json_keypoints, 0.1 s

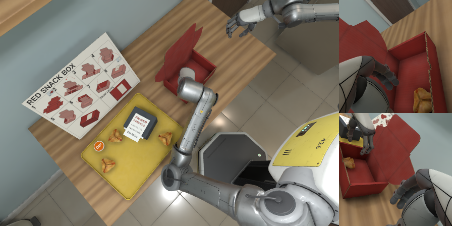R 566 -285 171, 10 10 -99, 70 70 14, 38, tips 14 24 134, 25 77 135, 6 78 135, -12 79 131. L 579 40 101, 13 9 -99, -58 81 -1, 68, tips 12 -9 134, 25 -93 135, 7 -93 136, -11 -43 71. Base. Camera 375 346 939, 18 -18 -97, -71 -71 0
{"right": {"points": [553.2, -297.0, 289.8, 545.3, -305.4, 166.9, 585.8, -264.8, 175.2], "thumb": [14.1, 23.6, 134.3], "index": [24.8, 77.4, 135.2], "middle": [6.1, 78.0, 135.0], "ring": [-11.7, 78.5, 131.1]}, "left": {"points": [563.5, 29.4, 219.7, 553.8, 75.5, 100.9, 604.9, 4.2, 101.5], "thumb": [11.8, -9.1, 134.2], "index": [25.5, -93.0, 135.4], "middle": [7.1, -93.0, 135.8], "ring": [-10.6, -43.1, 70.8]}, "base": [0.0, 0.0, 0.000]}

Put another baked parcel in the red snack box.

{"right": {"points": [553.1, -296.1, 290.1, 545.1, -304.5, 167.2, 585.8, -263.7, 175.5], "thumb": [13.8, 23.5, 134.2], "index": [24.8, 77.9, 135.1], "middle": [6.1, 78.1, 134.9], "ring": [-11.6, 78.6, 131.1]}, "left": {"points": [574.6, 83.4, 226.0, 559.0, 133.4, 107.4, 618.1, 55.4, 107.2], "thumb": [11.0, -3.7, 134.2], "index": [25.4, -98.1, 135.4], "middle": [7.1, -97.7, 135.8], "ring": [-10.6, -43.1, 70.9]}, "base": [0.0, 0.1, 0.000]}
